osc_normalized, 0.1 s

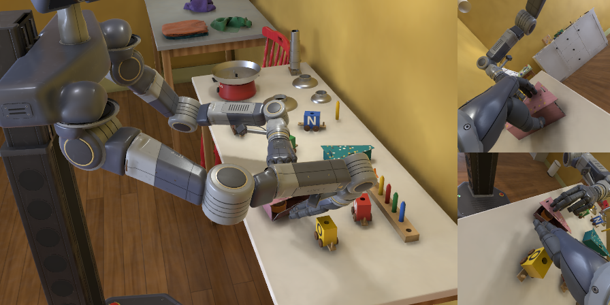R 569 -149 23, 5 -9 -99, -50 86 -11, 30, tips 56 104 75, 27 144 96, 5 154 101, -17 145 97, -40 123 85. L 480 14 51, -2 -50 -86, 3 86 -50, 54, tips 15 -12 125, 24 -81 125, 6 -81 125, -10 -41 66, -22 -39 60. Base. Camera 355 -1183 876, 0 86 -50, 100 -4 -6

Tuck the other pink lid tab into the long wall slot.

[-0.004, 0.005, -0.004, 0.000, 0.000, 0.000, 0.38, 0.000, 0.000, 0.000, 0.000, 0.000, 0.000, 0.000, 0.000, 0.000, 0.000, 0.000, 0.000, 0.000, 0.000, 0.000, 0.000, -0.004, 0.002, 0.000, 0.000, 0.000, -0.12, 0.000, 0.000, 0.000, 0.000, 0.000, 0.000, 0.000, 0.000, 0.000, 0.000, 0.000, 0.000, 0.000, 0.000, 0.000, 0.000, 0.000, 0.000]
